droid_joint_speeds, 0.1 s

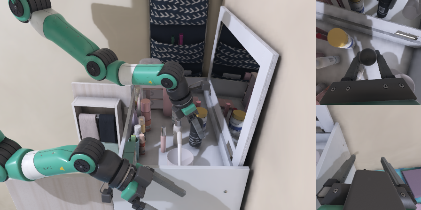R joints 0 12 98 0 -53 0, 534 -200 1192, 84 0 -54, 0 -100 0, 80. L joints -16 52 48 162 82 46, 566 116 1189, 36 22 -91, 51 -86 0, 42. Torso joints 567. Base. Camera 553 -594 1707, -15 85 -51, 99 17 0

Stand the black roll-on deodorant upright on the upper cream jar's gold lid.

[0.00, 0.00, 0.00, 0.00, 0.00, 0.00, 0.00, 0.04, 0.16, 0.56, 0.01, 0.68, -0.26, 0.54, 0.000, 0.000, 0.000, 0.00]
